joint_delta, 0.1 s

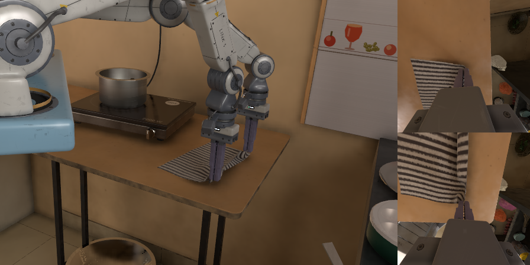R joints -22 59 94 0 26 -19, 705 -9 34, 0 0 -100, 67 -74 0, 2. L joints -5 79 46 0 55 47, 867 137 34, 0 0 -100, 67 -74 0, 2. Torso joints 752. Camera 339 -823 488, 33 87 -36, 94 -33 8

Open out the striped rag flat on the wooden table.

R504507494500499495501 L497513479500508502501
